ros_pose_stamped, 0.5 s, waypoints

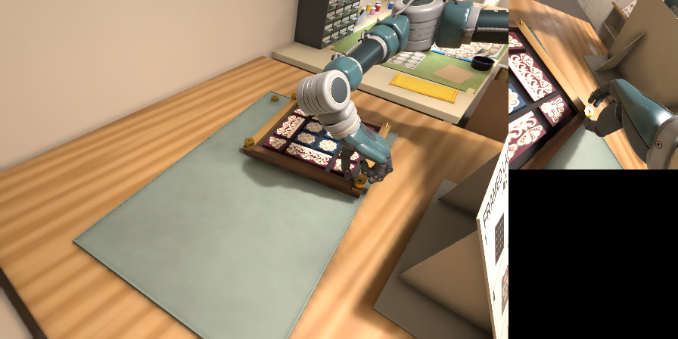R 419 -8 65, -5 0 -100, -97 -24 5, 31, tips 15 24 124, 24 71 125, 7 70 125, -10 40 66, -22 39 60. Base. Camera 477 551 522, 23 -71 -66, -94 -34 3
pose: {position: {x: 0.4186, y: -0.0080, z: 0.0653}, orientation: {x: 0.788, y: -0.615, z: -0.018, w: 0.016}}
gripper: {position: 0.0315}
thumb: {thumb_x: 0.0149, thumb_y: 0.0240, thumb_z: 0.1238}
index: {index_x: 0.0240, index_y: 0.0706, index_z: 0.1250}
middle: {middle_x: 0.0067, middle_y: 0.0704, middle_z: 0.1251}
ring: {ring_x: -0.0101, ring_y: 0.0402, ring_z: 0.0661}
little: {little_x: -0.0218, little_y: 0.0389, little_z: 0.0598}
base: {forward: 0.0000, left: 0.0000, turn_left: 0.000}

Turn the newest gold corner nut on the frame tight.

pose: {position: {x: 0.4184, y: -0.0087, z: 0.0513}, orientation: {x: 0.787, y: -0.616, z: -0.016, w: 0.016}}
gripper: {position: 0.0226}
thumb: {thumb_x: 0.0149, thumb_y: 0.0280, thumb_z: 0.1238}
index: {index_x: 0.0240, index_y: 0.0652, index_z: 0.1250}
middle: {middle_x: 0.0066, middle_y: 0.0645, middle_z: 0.1251}
ring: {ring_x: -0.0102, ring_y: 0.0403, ring_z: 0.0662}
little: {little_x: -0.0215, little_y: 0.0389, little_z: 0.0598}
base: {forward: 0.0000, left: -0.0001, turn_left: 0.000}
